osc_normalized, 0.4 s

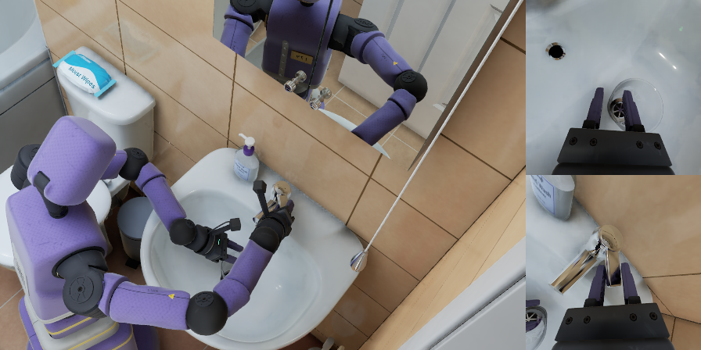R 546 -136 234, 68 50 -53, 72 -32 62, 23. L 423 -146 94, 66 -42 -62, -50 -87 6, 28. Camera 42 -630 1494, 34 40 -85, 86 -50 11

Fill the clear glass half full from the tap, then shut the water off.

[0.000, 0.000, 0.000, 0.000, 0.000, 0.000, 1.00, -0.002, -0.002, 0.001, 0.002, 0.004, 0.000, 0.96]
